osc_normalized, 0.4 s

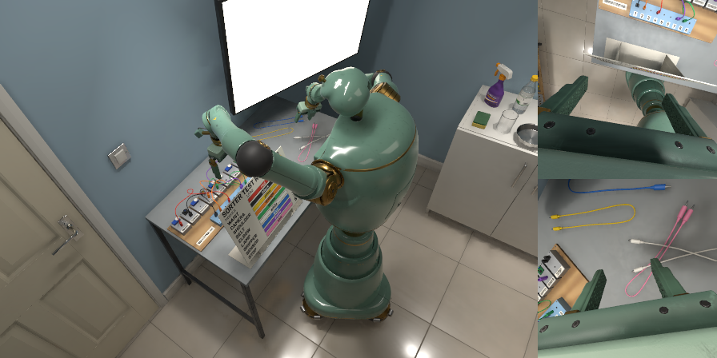R 467 -346 179, 38 1 -92, -50 -84 -22, 66. L 377 287 500, 0 0 -100, 0 -100 0, 110. Base. Camera -327 893 1487, 42 -48 -77, -82 -56 -10

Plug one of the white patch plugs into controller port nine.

[0.000, 0.000, 0.000, 0.000, 0.000, 0.000, -0.21, 0.000, 0.000, 0.000, 0.000, 0.000, 0.000, -1.00, -0.015, -0.005, -0.034]
